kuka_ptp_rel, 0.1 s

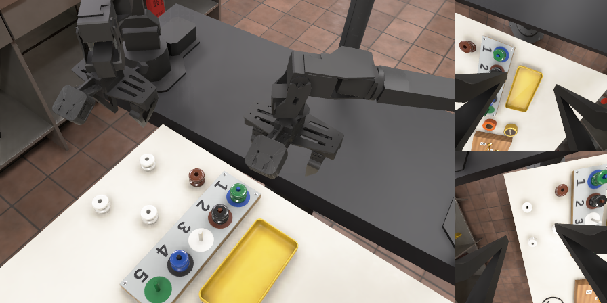R joints 39 7 82 1 95 36, 354 -228 204, -6 -2 -100, -4 100 -2, 66. L joints 61 22 60 -1 100 63, 285 71 200, -1 4 -100, -4 100 4, 66. Camera 682 208 768, -51 -33 -80, -55 84 0

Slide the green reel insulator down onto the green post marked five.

R: GRIP(56.8)
